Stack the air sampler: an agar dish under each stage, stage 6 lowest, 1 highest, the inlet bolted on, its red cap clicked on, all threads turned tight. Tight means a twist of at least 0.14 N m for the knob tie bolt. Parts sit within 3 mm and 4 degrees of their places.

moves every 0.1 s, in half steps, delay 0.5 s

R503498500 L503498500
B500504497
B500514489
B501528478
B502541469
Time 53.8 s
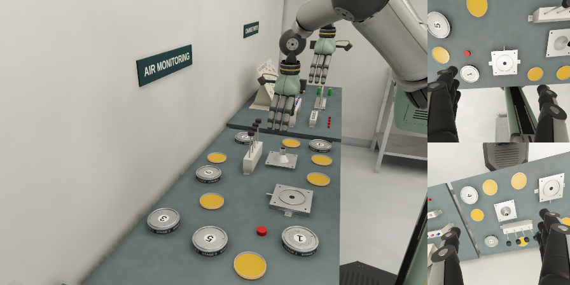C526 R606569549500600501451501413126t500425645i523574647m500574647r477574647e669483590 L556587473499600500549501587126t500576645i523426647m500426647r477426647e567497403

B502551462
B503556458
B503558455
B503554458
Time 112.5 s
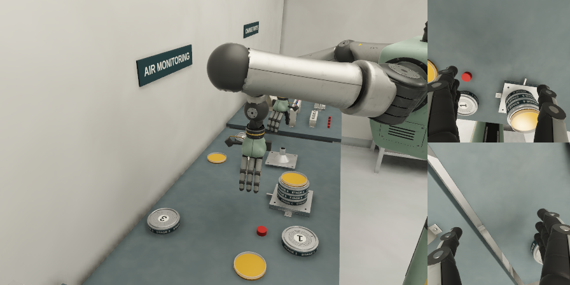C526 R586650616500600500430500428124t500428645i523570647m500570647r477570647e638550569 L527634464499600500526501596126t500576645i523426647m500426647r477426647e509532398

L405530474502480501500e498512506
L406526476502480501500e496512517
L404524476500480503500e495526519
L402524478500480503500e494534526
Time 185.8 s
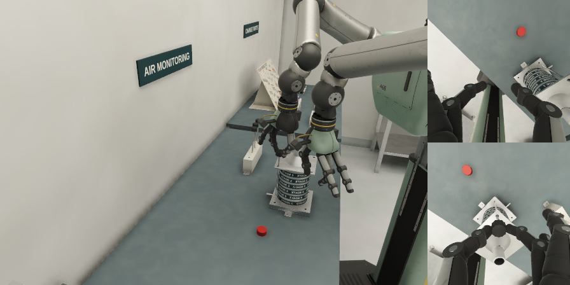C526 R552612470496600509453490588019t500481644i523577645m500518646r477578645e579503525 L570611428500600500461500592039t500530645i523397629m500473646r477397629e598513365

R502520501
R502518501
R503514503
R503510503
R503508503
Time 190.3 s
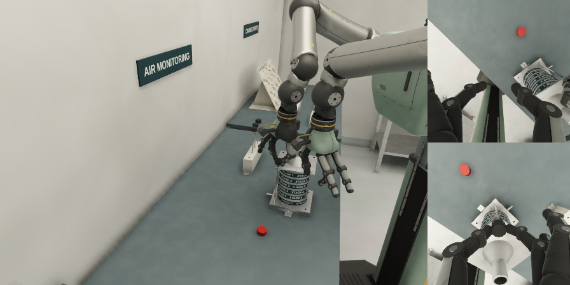C526 R552621470494600507453491588019t500481644i523577645m500518646r477578645e576508526 L570611428500600500461500592039t500530645i523397629m500473646r477397629e598513365

R500500503500538500500
R500500503500538500500
R500502503500536500500
R500500503500536500500
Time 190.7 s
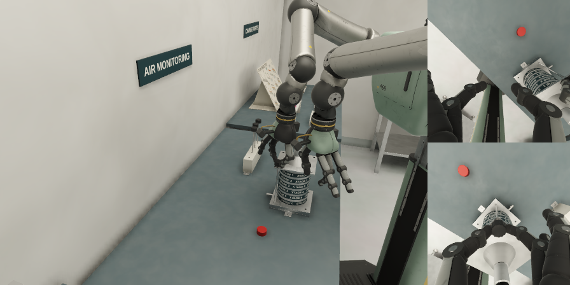C526 R552622470496600507462492592019t500481644i523577645m500517646r477578645e575510526 L570611428500600500461500592039t500530645i523397629m500473646r477397629e598513365

R500500503499536502500
R500502503499538502500
R500500503500534500500
R500500503500522500500
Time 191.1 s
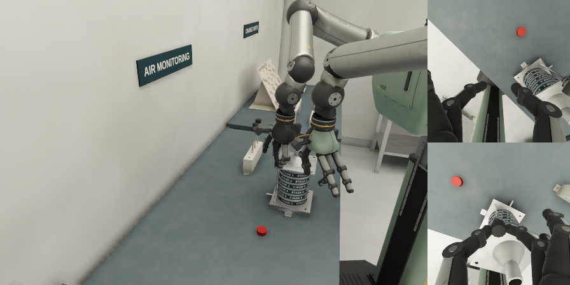C526 R552622470498600508489492599019t500481644i523577645m500517646r477578645e574512527 L570611428500600500461500592039t500530645i523397629m500473646r477397629e598513365

hold
hold
Rt500512496m500479491
Rt500504499m500493498
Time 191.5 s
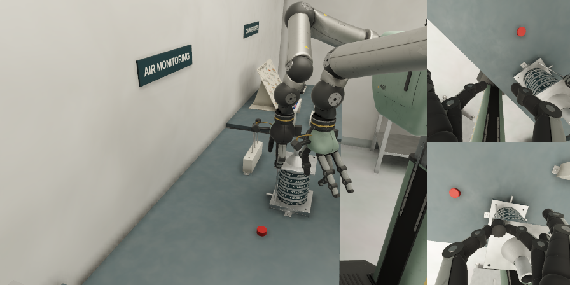C526 R552622470499600507516493598019t500481644i523577645m500517646r477578645e573515528 L570611428500600500461500592039t500530645i523397629m500473646r477397629e598513365

Rt500499500m500500501
R500498503m500501500
R500492503t500499500
R502484504m500501499
R503474503t500497500i500503499m500503500r500503499
R503470505500502500500t500492500i500510495m500508500r500510495 L502498504
R503468525500510500500t500489500i500514493m500510500r500514492 L493498515
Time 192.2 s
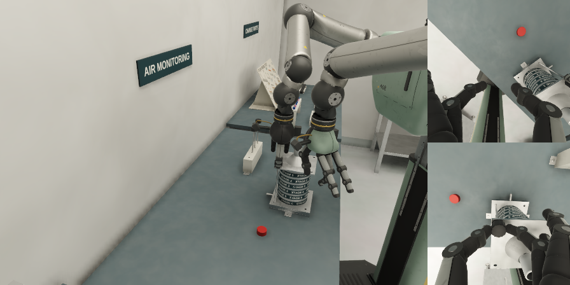C526 R552622470500600507523493597021t500480644i523577645m500518646r477578645e573515528 L570611428500600500461500592039t500530645i523397629m500473646r477397629e598513365

R501470550499520502500i500514492m500509500r500517489 L480498528
R497472580497532503500i500513492r500515489e507482578 L465498544
R495474601497540503500i500511491r500511492e511484594 L453498558
R495478611496544502500i500509493r500506495e517490603 L443498570
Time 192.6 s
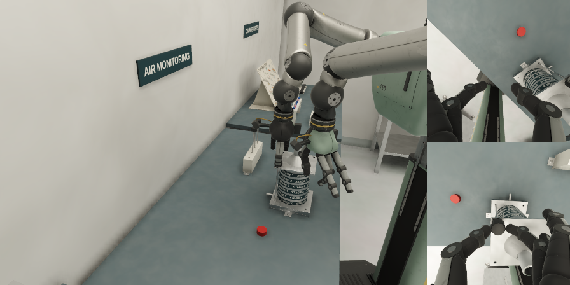C526 R552618470500600507523493597025t500478644i523579644m500521646r477580645e574512529 L570611428500600500461500592039t500530645i523397629m500473646r477397629e598513365

R492482612496544502500r500504497e521498604 L436498576
R487488611499544502500 L433498580
R482494609499542502500 L434498578
R474504608497542500500 L439498569
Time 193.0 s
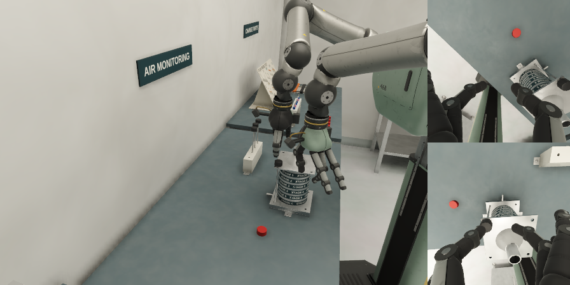C526 R551612482499600506540494591044t500468645i523596635m500530646r477597634e575509545 L564611435500600500461500592039t500530645i523397629m500473646r477397629e592513374

R471514605497540500500 L451498558
R476518606499540502500 L463500542
R481516606499540502500e531520564 L475498528
R490514595497536500500e532516556 L490498512
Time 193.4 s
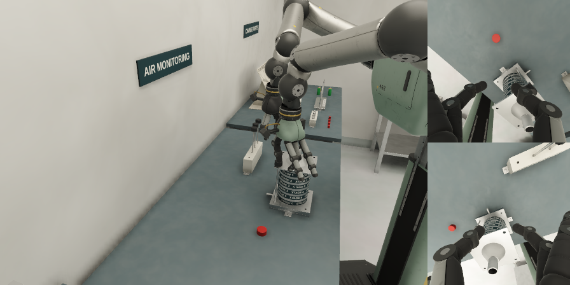C526 R549609507500600504568497573045t500467645i523602630m500531646r477602629e581509568 L550611452501600500461501592039t500530645i523397629m500473646r477397629e582513392

R496510581499530502500
R498506563500522500500
R499502543500514500500
R499500520500508500500
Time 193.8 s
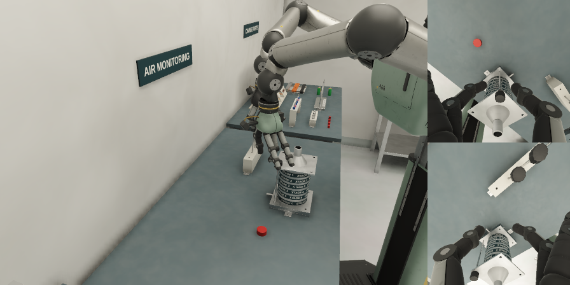C526 R543613530500600501587499550046t500467645i523602630m500531646r477602630e588514585 L540611464501600499461501592039t500530645i523397629m500472646r477397629e578514405

hold
hold
hold
hold
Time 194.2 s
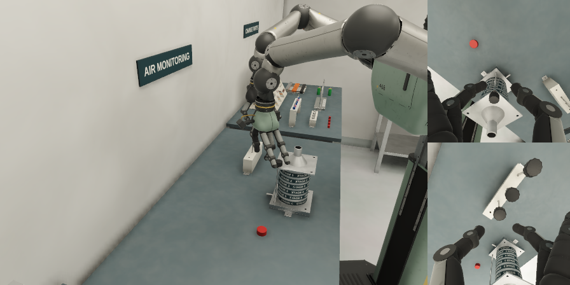C526 R541615547500600500595500531046t500467645i523602630m500531646r477602630e593517594 L539611465500600500461500592039t500530645i523397629m500472646r477397629e578514405

hold
R502496494 L503498497
L502498494
R502498494
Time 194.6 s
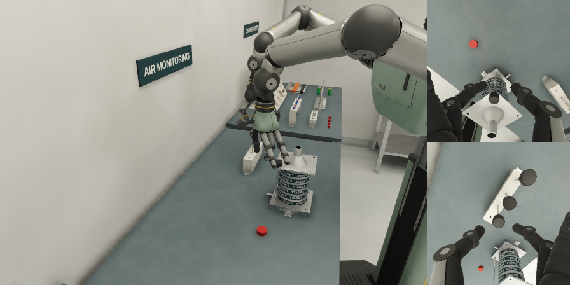C526 R541615548500600500596500529046t500467645i523602630m500531646r477602630e594517594 L539611465500600500461500592039t500530645i523397629m500472646r477397629e578514405

hold
hold
R503514500503500497500
R503530500505500494500t500503500m500497500
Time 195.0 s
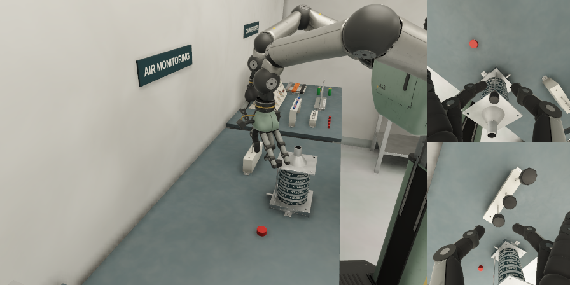C526 R541615548500600500596500529046t500467645i523602630m500531646r477602630e594517594 L539611465500600500461500592039t500530645i523397629m500472646r477397629e578514405

R503534497t500507500m500493500
R501528496t500510500m500490500
R504518498t500511500m500489500
R504510501t500511500m500489500
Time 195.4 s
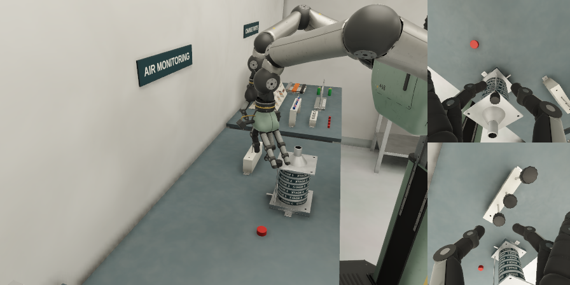C526 R541615547500600500596500529046t500467645i523602630m500531646r477602630e593517594 L539611464500600500461500592039t500530645i523397629m500472646r477397629e578514405

R503506500t500502500m500497500
Rt500507498i500498502m500489496r500499501
Rt500513495i500495504m500479491r500496504
Rt500518493i500492506m500473488r500493506
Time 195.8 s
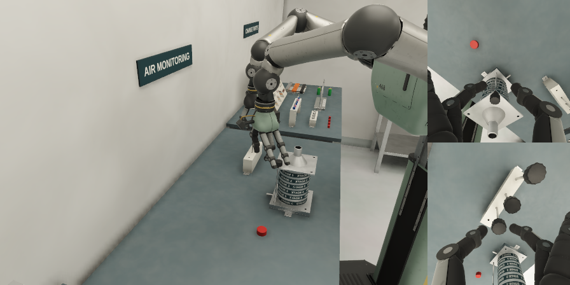C526 R541623547503600502596497529029t500475645i523602630m500522646r477602630e590520591 L539611464500600500461500592039t500530645i523397629m500472646r477397629e578514405

Ri500493506m500475489r500492506
Rt500518493i500494505m500475489r500493505
Ri500493505r500494504
R503496497t500518493m500475488r500493504
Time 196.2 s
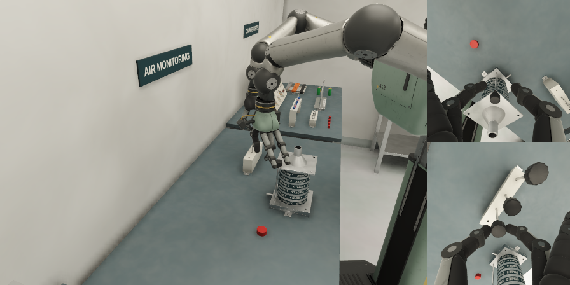C526 R541624548503600502596497529020t500479644i523601631m500517646r477601631e590521591 L539611464500600500461500592039t500530645i523397629m500472646r477397629e578514405

R503482497m500474488r500493504
R503464497i500496502r500493504
R503444500i500495503r500493504
R504426498r500493503e512464494
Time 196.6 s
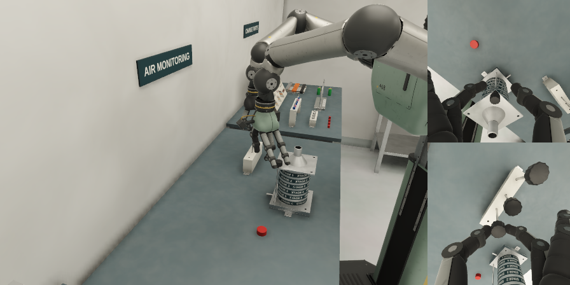C526 R541624548503600502596497529019t500480644i523593638m500517646r477592638e590521591 L539611464500600500461500592039t500530645i523397629m500472646r477397629e578514405

R509414489500502500500i500495502e513456490
R516412477500504500500e513458487
R530416457500508500500i500498501r500498501e512450479
R542426439501510498500i500496502e510444469
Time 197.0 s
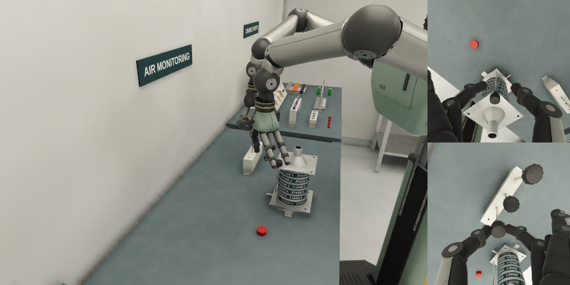C526 R541617547503600502596497529019t500480644i523586641m500517646r477584642e591518592 L539611464500600500461500592039t500530645i523397629m500472646r477397629e578514405

R549438429501512498500e509444464
R555446429500512500500e513448464
R559450427500512500500e509456466
R560456425498512499500e501470467
